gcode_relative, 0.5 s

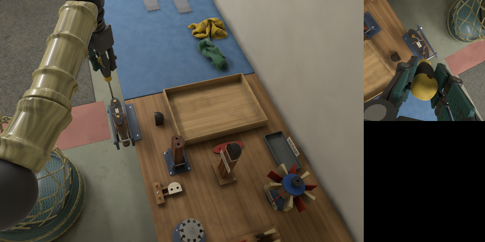R 605 89 334, 1 -1 -100, -84 54 -1, 31. Base. Camera 808 -522 983, 5 53 -85, 100 -2 5

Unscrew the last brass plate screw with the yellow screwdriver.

G91 G1 X24.0 Y-77.9 Z11.2 A0.6 B-0.3 C-48.5 S0.4
